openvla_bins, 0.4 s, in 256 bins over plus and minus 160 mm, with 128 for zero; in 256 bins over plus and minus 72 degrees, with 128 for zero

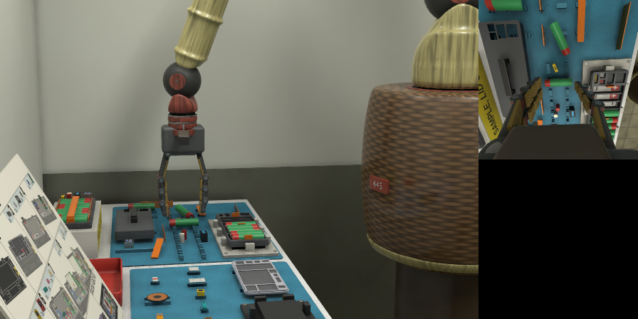R -124 102 1576, 0 98 19, 99 -2 15, 70. Base. Camera 1270, 0 -98 -18

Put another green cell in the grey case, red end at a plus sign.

128 133 129 128 128 128 136 128 128 128
